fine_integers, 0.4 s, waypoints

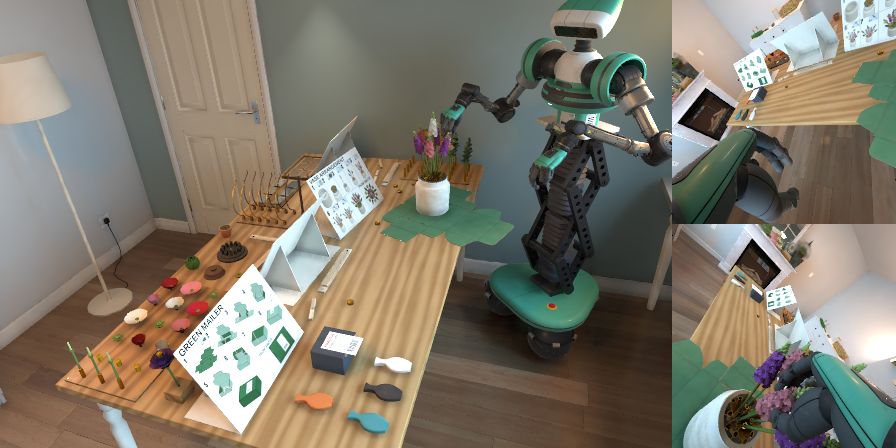R 477 -208 357, 25 -5 -97, 88 43 21, 22, tips 15 28 124, 24 64 126, 6 67 125, -10 43 56, -22 41 51. L 419 319 325, 0 0 -100, -100 0 0, 28, tips 15 -25 124, 24 -68 126, 6 -69 125, -10 -40 66, -21 -39 60. Base. Camera 1609 1595 1152, -26 -83 -50, -93 35 -9
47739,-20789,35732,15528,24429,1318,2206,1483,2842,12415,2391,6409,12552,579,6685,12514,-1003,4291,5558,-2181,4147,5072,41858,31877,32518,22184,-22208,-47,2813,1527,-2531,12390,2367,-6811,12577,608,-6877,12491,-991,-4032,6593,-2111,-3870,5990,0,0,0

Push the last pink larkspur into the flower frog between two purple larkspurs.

47938,-20851,34744,15529,24421,1326,790,1711,4959,11791,2203,5276,12160,625,5598,12116,-1016,4319,5537,-2114,4064,5127,41862,31904,32559,22159,-22232,-55,2816,1542,-2538,12392,2369,-6805,12579,703,-6796,12486,-996,-4121,6596,-2083,-3865,5996,-14,-18,0
